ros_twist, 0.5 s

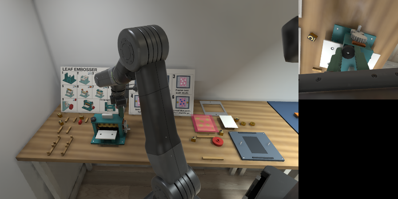R 521 -87 138, 0 0 -100, -93 36 0, 25. Base. Camera -102 252 693, 63 -54 -56, -65 -76 0

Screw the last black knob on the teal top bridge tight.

twist: {linear: {x: 0.000, y: 0.000, z: -0.001}, angular: {x: 0.00, y: 0.00, z: -0.99}}
gripper: {position: 0.015}
cmd_vel: {linear: {x: 0.000, y: 0.000}, angular: {z: 0.000}}
